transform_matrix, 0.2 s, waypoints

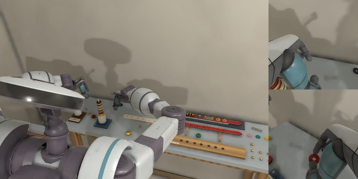R 866 157 886, -13 41 -90, 94 33 2, 13, tips 25 33 134, 27 79 136, 9 54 87. L 845 336 982, 21 -37 -90, -86 -50 1, 28, tips 24 -24 133, 25 -92 135, 9 -54 92. Camera -344 -437 1934, 78 28 -57, 29 -95 -7
right matrix: -0.305 0.944 -0.128 0.866 0.852 0.330 0.407 0.157 0.426 0.015 -0.905 0.886; gripper: 0.013; thumb: 0.025 0.033 0.134; index: 0.027 0.079 0.136; middle: 0.009 0.054 0.087
left matrix: 0.457 -0.864 0.210 0.845 -0.780 -0.503 -0.373 0.336 0.428 0.007 -0.904 0.982; gripper: 0.028; thumb: 0.024 -0.024 0.133; index: 0.025 -0.092 0.135; middle: 0.009 -0.054 0.092

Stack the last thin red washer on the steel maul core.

right matrix: -0.305 0.943 -0.133 0.841 0.851 0.333 0.406 0.163 0.427 0.011 -0.904 0.935; gripper: 0.010; thumb: 0.024 0.035 0.133; index: 0.027 0.075 0.134; middle: 0.009 0.054 0.083
left gripper: 0.029; thumb: 0.024 -0.024 0.134
